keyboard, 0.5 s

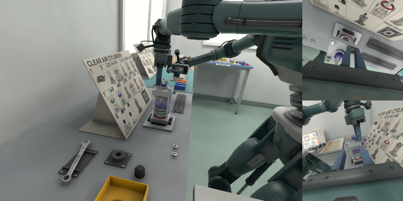R 127 176 856, -32 1 -95, -95 0 32, 40. L 44 193 707, -1 100 0, 6 0 100, 12. Base. Camera 1143, 3 37 93, 100 -7 0

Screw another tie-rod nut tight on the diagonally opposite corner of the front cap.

L> k1 e61 z15
